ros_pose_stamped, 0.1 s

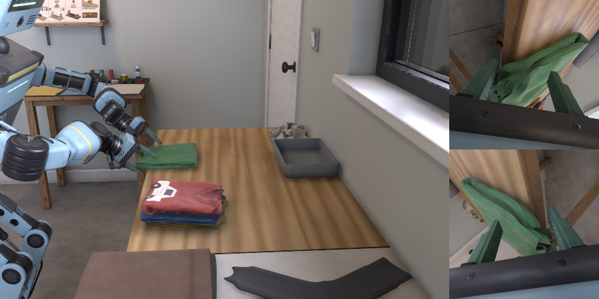R 584 -61 20, 70 37 -61, -66 0 -75, 65. L 589 77 18, 71 -35 -62, 66 2 75, 70. Base. Camera 788 -1458 602, 5 93 -36, 100 -5 0
right_pose: {position: {x: 0.5844, y: -0.0611, z: 0.0204}, orientation: {x: -0.687, y: 0.579, z: -0.164, w: 0.407}}
right_gripper: {position: 0.0653}
left_pose: {position: {x: 0.5888, y: 0.0767, z: 0.0185}, orientation: {x: 0.680, y: 0.589, z: 0.170, w: 0.402}}
left_gripper: {position: 0.0698}
base: {forward: 0.0000, left: 0.0000, turn_left: 0.000}

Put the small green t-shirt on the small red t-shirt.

right_pose: {position: {x: 0.5824, y: -0.0610, z: 0.0243}, orientation: {x: -0.687, y: 0.579, z: -0.165, w: 0.407}}
right_gripper: {position: 0.0521}
left_pose: {position: {x: 0.5858, y: 0.0769, z: 0.0225}, orientation: {x: 0.680, y: 0.589, z: 0.171, w: 0.402}}
left_gripper: {position: 0.0516}
base: {forward: 0.0001, left: 0.0001, turn_left: 0.000}
